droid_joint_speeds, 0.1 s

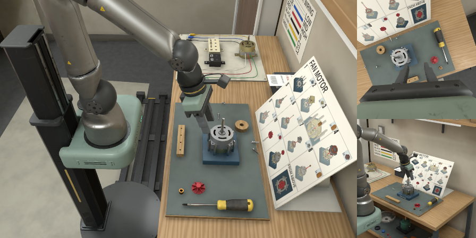R joints -1 -11 -19 133 -2 38 -1, 387 -116 206, 32 -7 -94, -26 -96 -2, 40. Torso joints 470. Base. Camera 342 -717 802, -5 72 -69, 100 5 -2

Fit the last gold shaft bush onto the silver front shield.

[0.42, -0.05, -0.22, 0.19, -0.21, -0.05, 0.35, 0.75, 0.000, 0.000, 0.000, 0.00]
